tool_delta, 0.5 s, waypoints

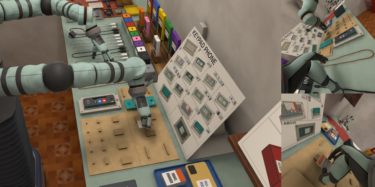R 47 882 816, 4 100 -1, 25 -2 -97, 18, tips 14 18 91, 14 59 92, 6 37 55. L -137 852 1144, 0 100 0, -75 0 66, 81, tips 13 10 103, 18 -89 104, 3 -90 105. Base. Camera 922, 2 67 74, 100 -4 0

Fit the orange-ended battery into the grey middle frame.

R434415494500500500485t500512496i502488495m500501499 L500500500500500500500 B500500500
